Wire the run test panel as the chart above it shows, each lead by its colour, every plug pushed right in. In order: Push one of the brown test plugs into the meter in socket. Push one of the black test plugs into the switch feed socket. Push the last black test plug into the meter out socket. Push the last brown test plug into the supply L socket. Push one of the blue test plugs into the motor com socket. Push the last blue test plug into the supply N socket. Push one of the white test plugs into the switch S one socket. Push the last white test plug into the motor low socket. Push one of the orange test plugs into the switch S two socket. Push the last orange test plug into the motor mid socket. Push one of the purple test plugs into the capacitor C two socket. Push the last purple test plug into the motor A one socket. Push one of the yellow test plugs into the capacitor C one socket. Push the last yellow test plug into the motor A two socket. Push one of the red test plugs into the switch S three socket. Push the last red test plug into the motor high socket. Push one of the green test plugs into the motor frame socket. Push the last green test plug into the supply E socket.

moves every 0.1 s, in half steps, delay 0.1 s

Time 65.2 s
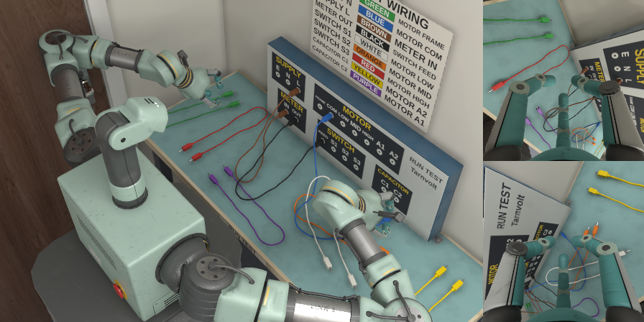C548 R578798467556574538439567458030t500477646i520511647m480511647e564766375 L473799585547576544556435552029t500523647i520489646m480489646e376748571

R558502352
R548498375
R530498417
R516496454
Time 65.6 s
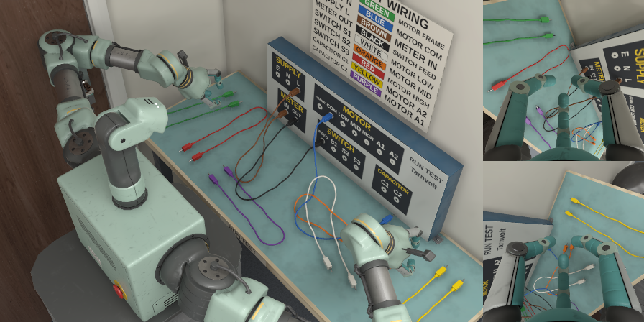C548 R587798444554577535436564458030t500477646i520511647m480511647e554762352 L473798585547576544556435552029t500523647i520489646m480489646e376748571

hold
hold
R498498499
hold
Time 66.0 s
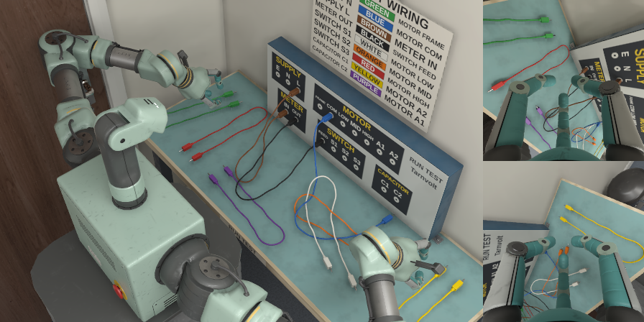C548 R588798441554577535436564458030t500477646i520511647m480511647e552761350 L473799585547576544556436552029t500523647i520489646m480489646e376748571

hold
hold
R496498499
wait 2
R497498500
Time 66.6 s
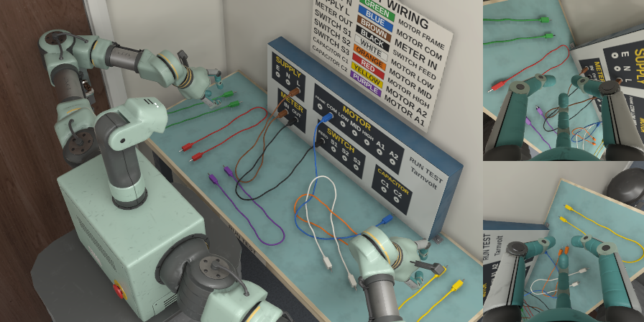C548 R588798441554577535436564458030t500477646i520511647m480511647e552761350 L473799585547576544556435552029t500523647i520489646m480489646e376748571

hold
hold
L524496476504500495500e535484510
L554498451506502492500e569480522
L586498420513504487500
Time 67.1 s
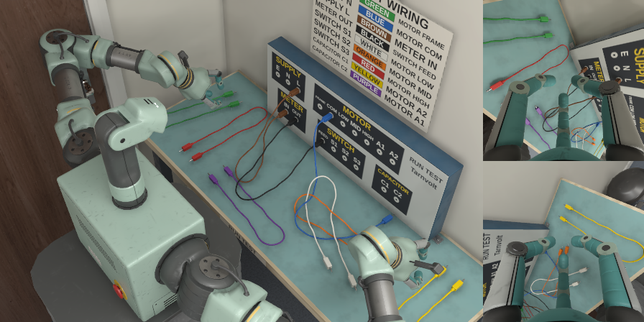C548 R588798441554577535436564458030t500477646i520511647m480511647e553761350 L476798583548575545555434551029t500523647i520489646m480489646e380746572

L607498401516504482500
L618500387519506479500
L623500380521506476500
L622500378520506475500
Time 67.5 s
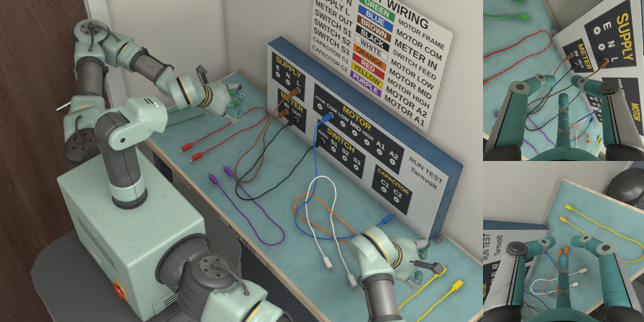C548 R588799441554577535436564458030t500477646i520511647m480511647e553761350 L494799567556566551549425543029t500523647i520489646m480489646e405744577

L624502376520506475500e724514478
L622504375516506477500
L621506376515508481500
L621508376510508485500
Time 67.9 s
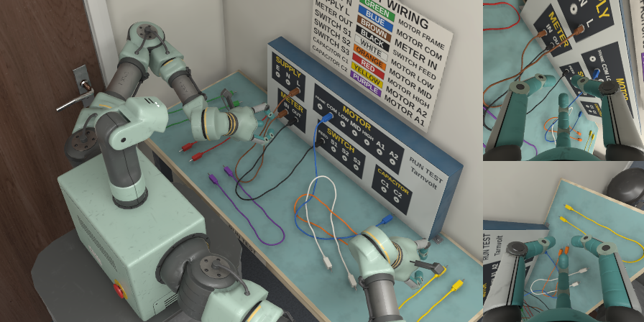C548 R588798441554577535436564458030t500477646i520511647m480511647e552761350 L514799549565553555541415534029t500523647i520489646m480489646e439747573

L620512378507508491500
L620516378502506494500
L620518381500506500500
L620524384496506505500
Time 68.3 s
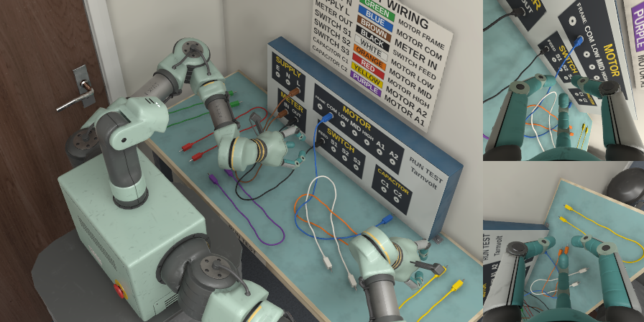C548 R588799441554577535436564458030t500477646i520511647m480511647e552761350 L534802530569549554539413530029t500523647i520489646m480489646e465751559

L621530386494508508500
L623538390491508511500
L623546396489508514500
L623560406488506516500
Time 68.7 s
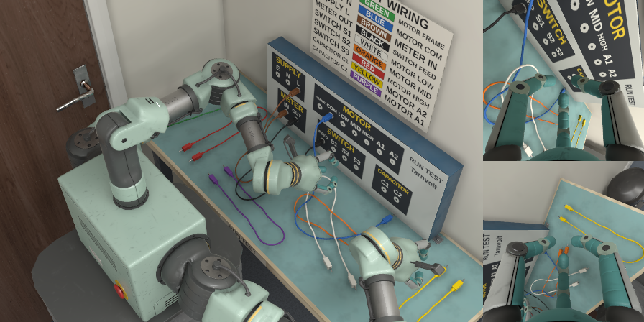C548 R588799441554577535436564458030t500477646i520511647m480511647e553761350 L554808512567555550545416531029t500523647i520489646m480489646e482755542

L620574416488506516500
L613594434489506511500
L603606454490506510500
L583608479
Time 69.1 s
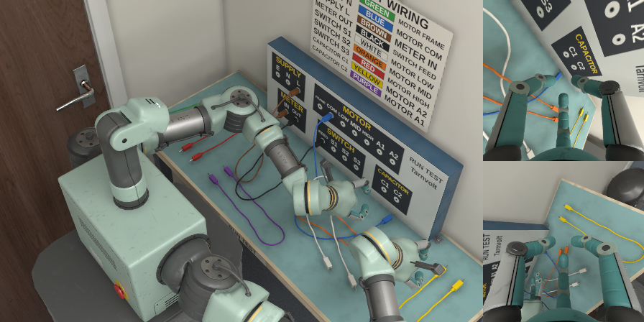C548 R588799441554577535436564458030t500477646i520511647m480511647e553761350 L572822500564563545552422535029t500523647i520489646m480489646e491765526

L558596498
L533566506
L514536508
L505514507
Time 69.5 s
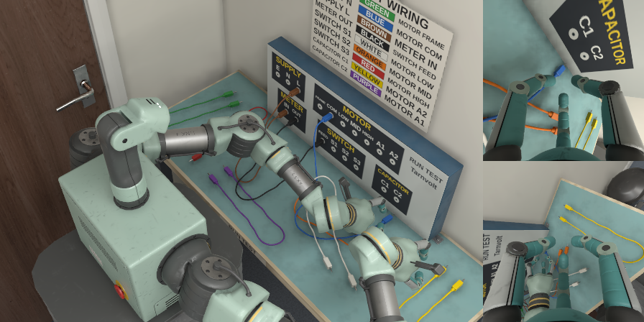C548 R588799441554577535436564458030t500477646i520511647m480511647e553761351 L581834499563564543553424536029t500523647i520489646m480489646e493773519

hold
hold
hold
hold
hold
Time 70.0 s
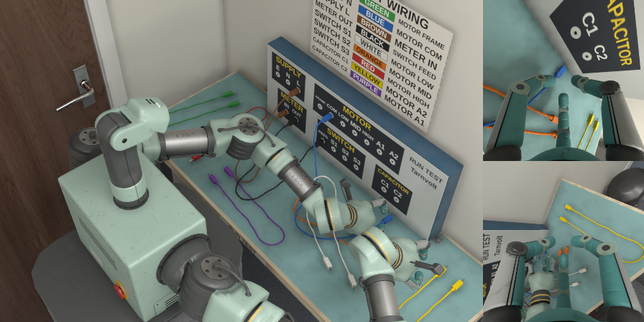C548 R588799441554577535436564458030t500477646i520511647m480511647e553761350 L581835500564564543553423536029t500523647i520489646m480489646e493774518

L496496502
L492496504
hold
hold
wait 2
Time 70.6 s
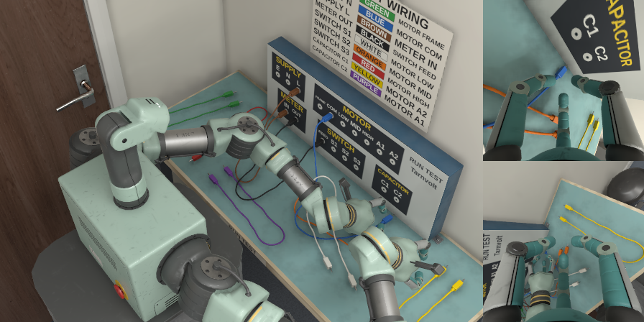C548 R588799441554577535436564458030t500477646i520511647m480511647e553761350 L580835500564564543553423536029t500523647i520489646m480489646e492774519

L510504513500498500500
L525512523
L536524531500496503500
L536532531
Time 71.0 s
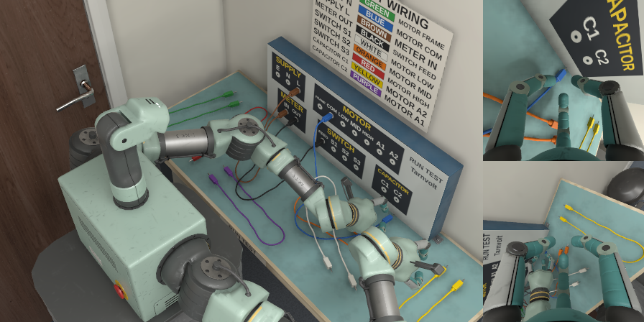C548 R588798441554577535436564458030t500477646i520511647m480511647e553761350 L584837503563565543553424536029t500523647i520489646m480489646e493775517

L529536525
L518536516
L508526509
L501514506t500496500i498501500m503502500
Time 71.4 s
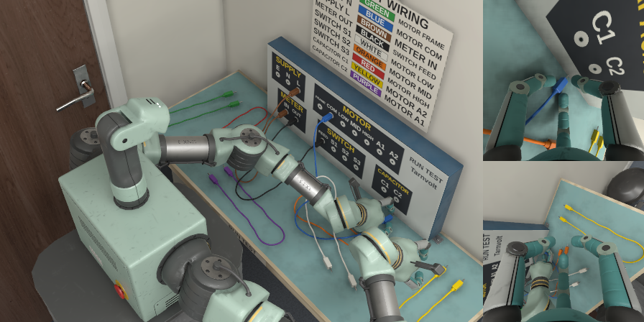C548 R588799441554577535436564458030t500477646i520511647m480511647e553761350 L588843506562565544554424537029t500523647i520489646m480489646e494779512

Lt500495500i492505500m509505500
L496504499t500495500i492504501m504501501
L497504500t500495500i496501501m505501500
Lt500495500i497501500m503500500
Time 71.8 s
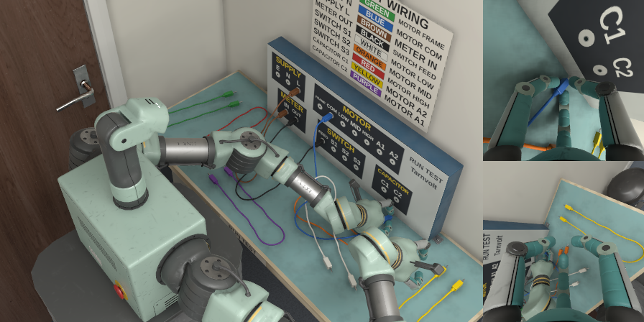C548 R588798441554577535436564458030t500477646i520511647m480511647e553761351 L588844506562565544554424537016t500517647i513494647m486494646e493779512

Lt500497499i495501498m505501498
Lt500490494i484507491m515507491
Lt500483489i475512482m524512483
Lt500484490i474513481m525512482
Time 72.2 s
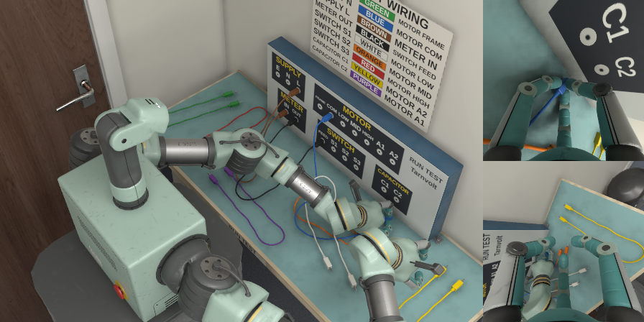C548 R588799441554577535436564458030t500477646i520511647m480511647e553761351 L588845506562565544554424537006t500509643i511497645m488497645e493780512

Lt500485490i471513477m529513478
Lt500482488i467515472m534515472
Lt500481487i466515470m535515470
L496496499
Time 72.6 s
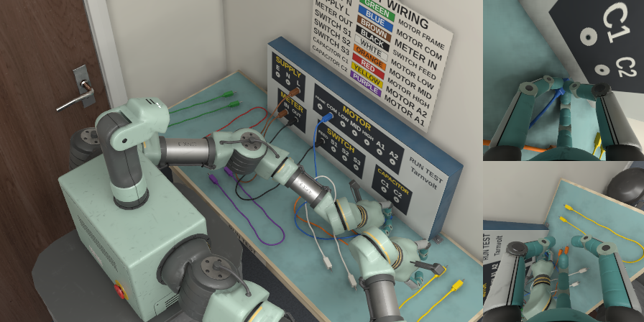C548 R588799441554577535436564458030t500477646i520511647m480511647e553761350 L588845506562565544554424537004t500507642i511498644m488498644e493780512

hold
hold
Lm535514470
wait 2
L494496498
hold
L496496499t500483488i465514470
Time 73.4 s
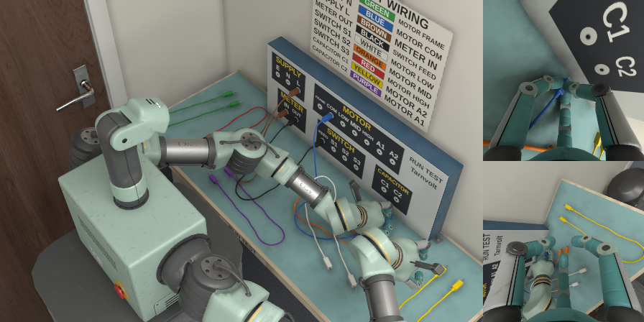C548 R588799441554577535436564458030t500477646i520511647m480511647e553761350 L588845506562565544554424537004t500507642i511498644m488498644e493780512

hold
hold
hold
Lm536513469
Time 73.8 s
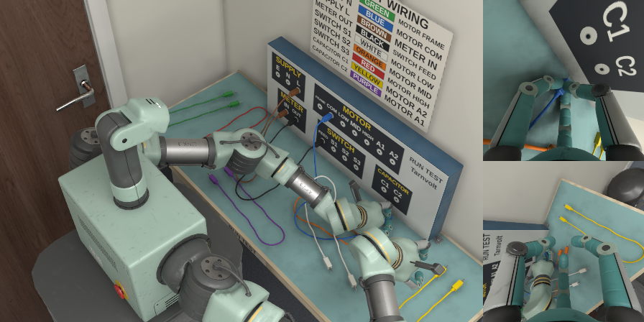C548 R588799441554577535436564458030t500477646i520511647m480511647e553761350 L588845506562565544554424537004t500507642i511497644m488498644e493780511

hold
L491484498
L484464495
L462436496t500484489i464513469e498458547
L436412498
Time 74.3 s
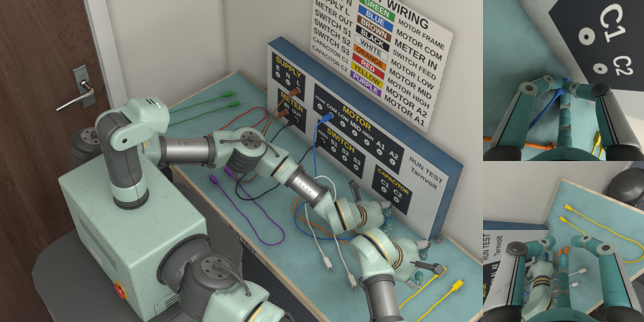C548 R588799441554577535436564458030t500477646i520511647m480511647e553761350 L587842506562565544554424537003t500507641i511497644m489497644e493777515

L407400511
L386396522501498498500
L374400540
L368408554502496497500
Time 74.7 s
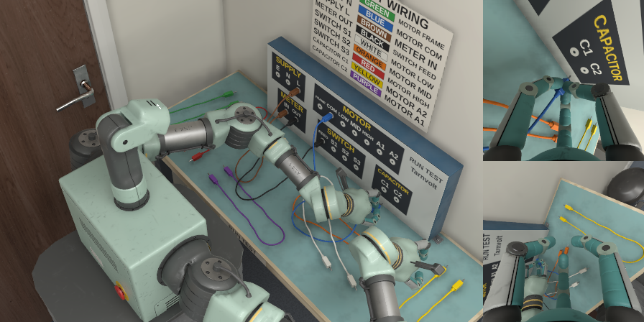C548 R588798441554577535436564458030t500477646i520511647m480511647e553761351 L574828507562565544553424537003t500507641i511497644m489498644e488767531

L365418567502496497500t500485490i464514468m537513468
L367426578502496497500
L368432587502496497500
L371438595502496497500
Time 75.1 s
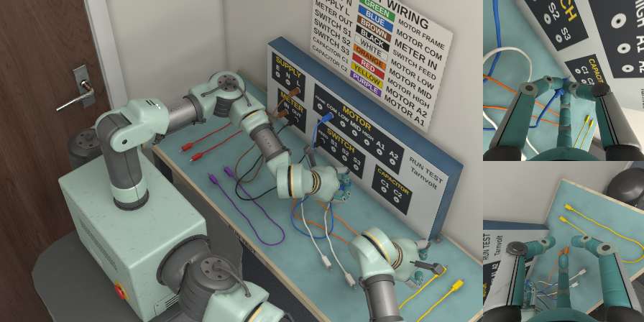C548 R588799441554577535436564458030t500477646i520511647m480511647e553761350 L554815517563563545551422537003t500507641i511497644m489497644e476757549

L374444602502496497500
L377450610502496497500
L383454616502496497500
L386458621502496497500t500486491i463513467m538513467
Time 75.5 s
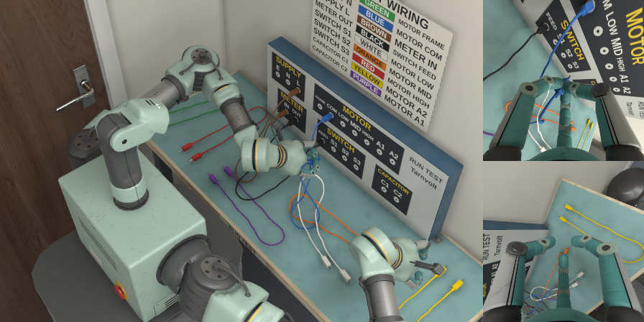C548 R588799441554577535436564458030t500477646i520511647m480511647e553761350 L535806533564561547549421536003t500507641i511497644m489497644e457751564

L392462626504496498500
L400468630504496498500e331482562
L411472639
L423476646502498497500
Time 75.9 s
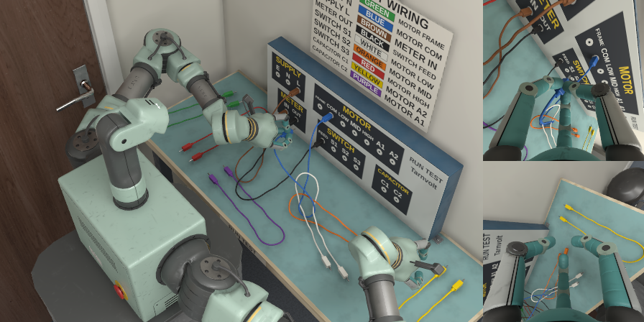C548 R588798441554577535436564458030t500477646i520511647m480511647e552761350 L518801553564559550547419536003t500507641i511497644m489497644e431748575

L442484651t500486492m538513466
L468492656
L497496643t500487492
L522502617501500498500
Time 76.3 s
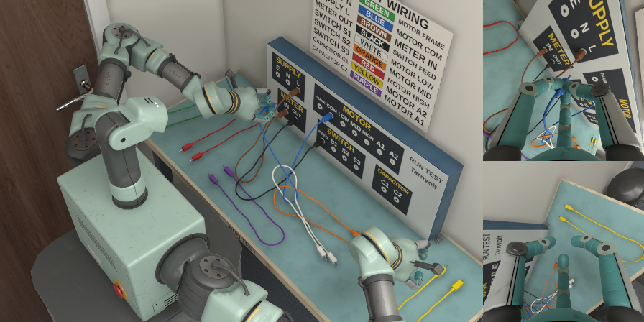C548 R588798441554576535436564458030t500477646i520511647m480511647e552761350 L510799577564558550546419536003t500507642i511497644m489497644e410748578

L532502579i463514466
L526502544
L515498520
Li462514466m539512465
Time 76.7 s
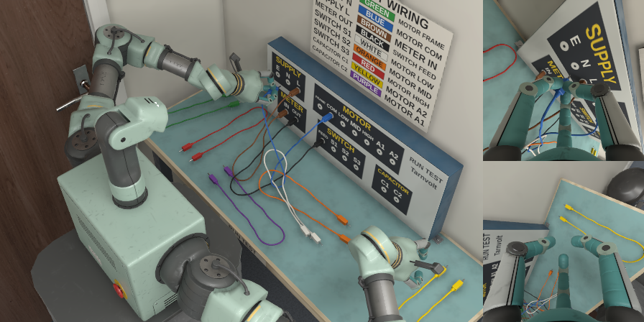C548 R588799441554577535436564458030t500477646i520511647m480511647e552761350 L515800590564558550546419536003t500507642i511497644m489497644e410749578

hold
hold
hold
hold
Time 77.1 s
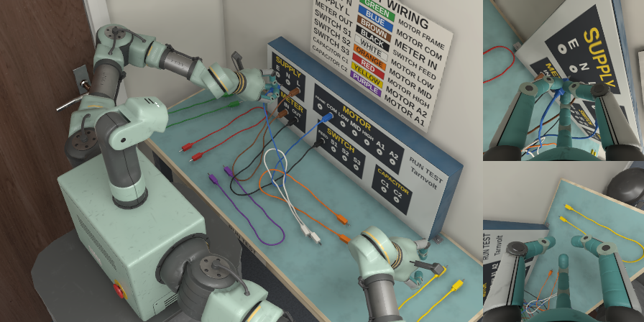C548 R588798441554577535436564458030t500477646i520511647m480511647e552761350 L515800590564558551546418536003t500507642i511497644m489497644e411749578

Lt500488492
hold
L498498499
Lt500488493i462513465
hold
L498498499t500489493
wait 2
L506500505502500497500
L513504513504500495500t500489494
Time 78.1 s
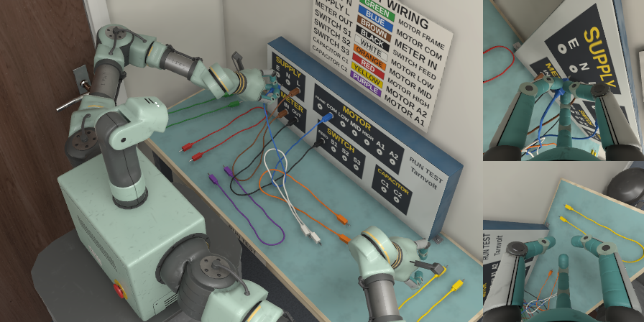C548 R588798441554577535436564458030t500477646i520511647m480511647e552761350 L515800590564558551546418536004t500507642i511497644m489497644e411749578

L516504515
L516502515502500497500
L516498512
L514496511
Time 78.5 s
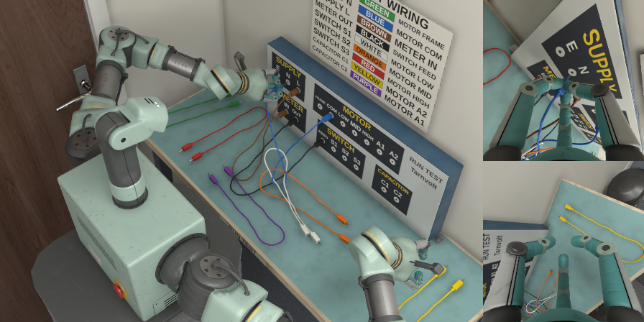C548 R588798441554577535436564458030t500477646i520511647m480511647e552761350 L518801593565556552544417534004t500507642i511497644m489497644e413751578

L514496511m540511465
L514496511
L516496512t500490494i462512467m539511465
L517498514m539511466
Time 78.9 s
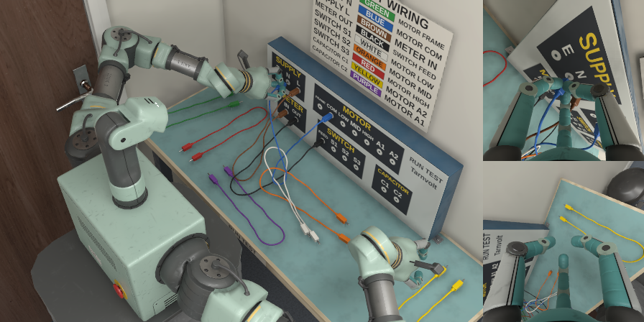C548 R588798441554576535436564458030t500477646i520511647m480511647e552761350 L520800594565556552544417534003t500506642i511497644m489497644e415750578

L519498515
L519498515t500491495
L517498514
hold
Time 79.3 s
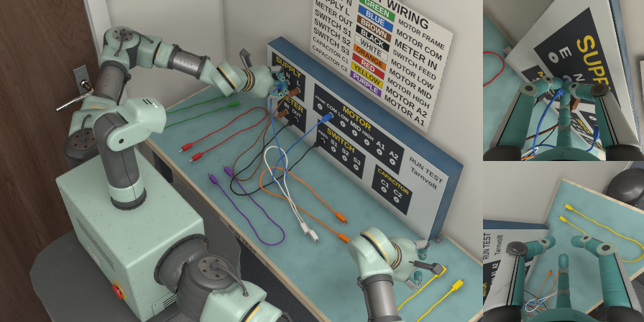C548 R588798441554576535436565458030t500477646i520511647m480511647e553761350 L522800596565556552544417534003t500506642i511496644m489496644e417750577

Lt500482486i466517470m534517471
hold
Lt500483487
L509498507
Lt500488492i473513480m527513480
L502498501t500496498i490505495m510505495
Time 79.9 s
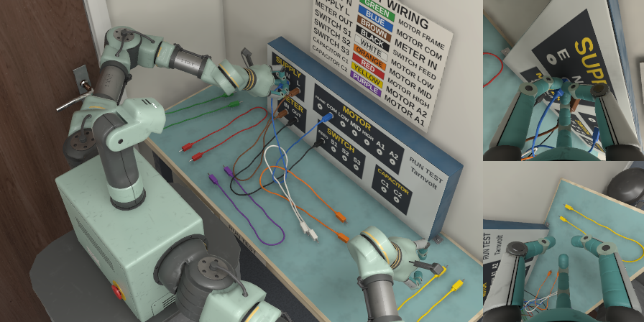C548 R588798441554576535436564458030t500477646i520511647m480511647e553761351 L522800596565556551544417534003t500505640i511496644m489497644e417750577

L495498496t500501500i500499500m500499500
L492498494t500503500i501499500m499499500
L487496487t500504500i502499500m498499500
L471482469t500504501i502498500m497498500
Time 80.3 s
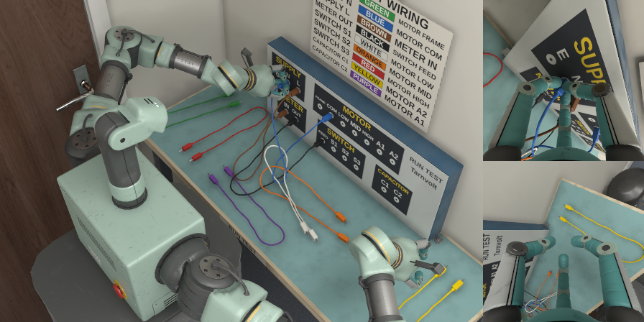C548 R588799441554577535436564458030t500477646i520511647m480511647e553761350 L522800596565555552544417534008t500508641i514496645m487496645e416750578

L454464446500504497500t500510504i506494501m494494501e467482500
L447452409506516489500t500511504i506493501
L449454381513532480500t500510504i505494501m496495502
L466470366518548471500t500506502i502497500m498497501
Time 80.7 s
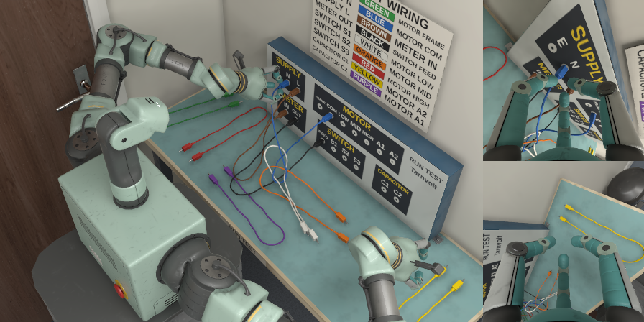C548 R588798441554577535436564458030t500477646i520511647m480511647e552761350 L515795584571551549542414529026t500519645i520489646m481491646e408749578

L483486364519560464500
L499502369515568461500t500502501
L508514374511574463500
L516524377506578467500
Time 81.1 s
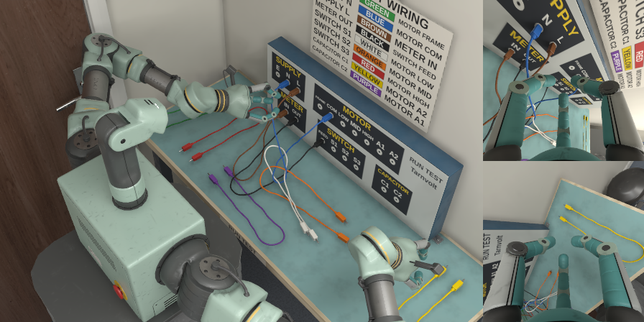C548 R588798441554577535436564458030t500477646i520511647m480511647e553761350 L515793563591532525531405509029t500522646i520488646m480489646e399758577

L519532380503580474500i500500501
L523540383501582486500
L528546387502584497500
L532550392504584511500
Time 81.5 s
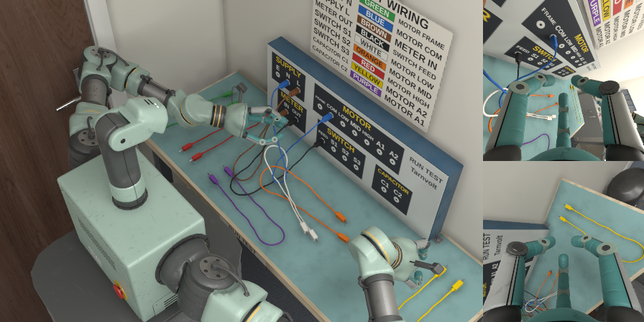C548 R588798441554577535436564458030t500477646i520511647m480511647e553761350 L519798543596522484521402496030t500523647i520488647m480489646e398766576

L535552395508582519500
L537556399513578528500
L539558403518574532500
L538564407525570535500
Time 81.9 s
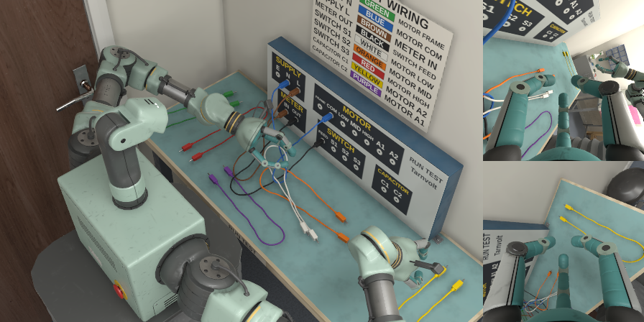C548 R588798441554577535436564458030t500477646i520511647m480511647e553761350 L524808526578534447528406480030t500523647i520488647m480489646e415763577

L538572410533568536500
L538588413537564534500
L537600417538556530500
L529604434529540521500
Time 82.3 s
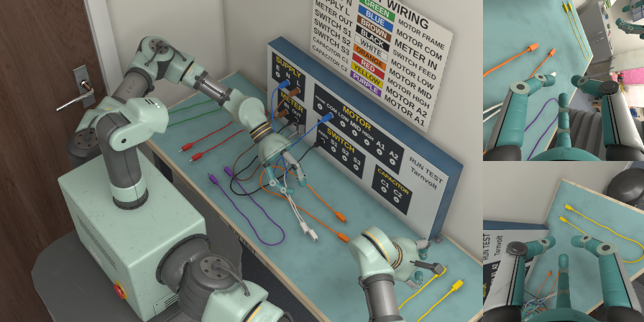C548 R588798441554577535436564458030t500477646i520511647m480511647e553761350 L530822512548557433532418454030t500523647i520488647m480489646e442756572

L520596452518524512500
L510568472
L501540486
hold
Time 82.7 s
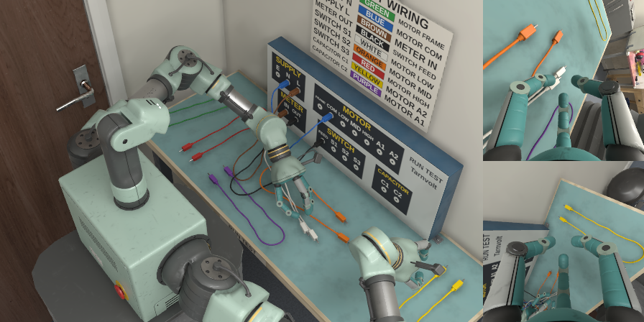C548 R588799441554577535436564458030t500477646i520511647m480511647e552761350 L533835506537564433531423444030t500523647i520488647m480489646e453760566

hold
hold
hold
L511502480500502500500
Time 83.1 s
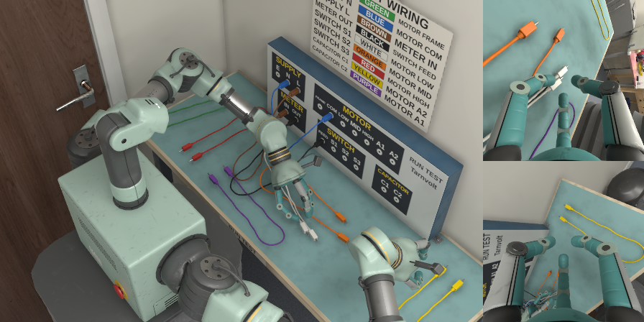C548 R588798441554577535436564458030t500477646i520511647m480511647e552761350 L533835505537564433531423444030t500523647i520488647m480489646e454761566

L523508462500506500500
L533518445501508498500
L537524440501510498500
L530534450
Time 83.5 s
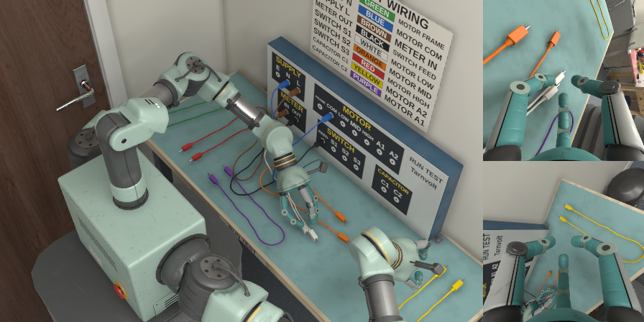C548 R588799441554577535436564458030t500477646i520511647m480511647e552761350 L537838498535564432529424443030t500523647i520488647m480489646e460763562

L523536465
L516528482500498500500
L515516497500494500500
L516504505500490500500
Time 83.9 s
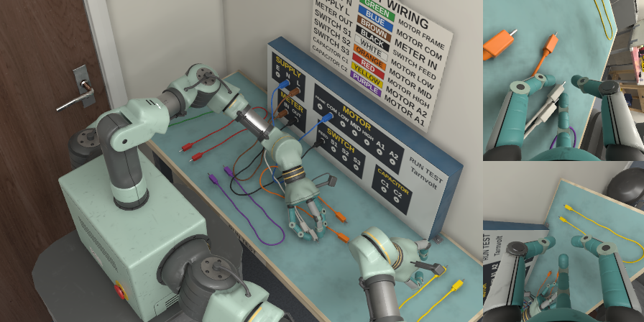C548 R588799441554577535436564458030t500477646i520511647m480511647e553761350 L541843494534565432529424442030t500523647i520488647m480489646e465768558

L517500511500488500500
L510498516500488500500
L505498519500488500500
L495498522500488500500
